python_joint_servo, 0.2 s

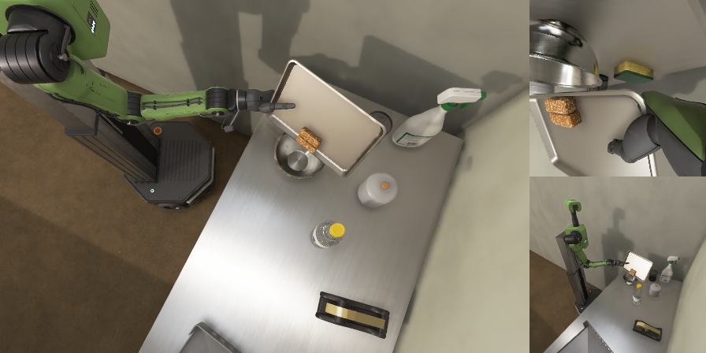R joints 6 -10 101 -15 -161, 632 -143 179, 79 -28 55, 62 40 -68, 0, tips 17 41 124, 21 55 126, 4 51 125, -11 45 119. Torso joints 920. Camera 543 -582 1024, 1 26 -97, 100 0 1
arm.servo_j([0.100, -0.172, 1.760, -0.261, -2.804])
arm.gripper.move(0.000)
arm.move_thumb(0.017, 0.041, 0.124)
arm.move_index(0.021, 0.055, 0.126)
arm.move_middle(0.004, 0.051, 0.125)
arm.move_ring(-0.011, 0.045, 0.119)
torso.move(0.920)

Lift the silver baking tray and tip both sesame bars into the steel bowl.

arm.servo_j([0.091, -0.165, 1.755, -0.204, -2.762])
arm.move_thumb(0.011, 0.079, 0.101)
arm.move_index(0.018, 0.023, 0.108)
arm.move_middle(0.004, 0.046, 0.122)
arm.move_ring(-0.011, 0.042, 0.118)
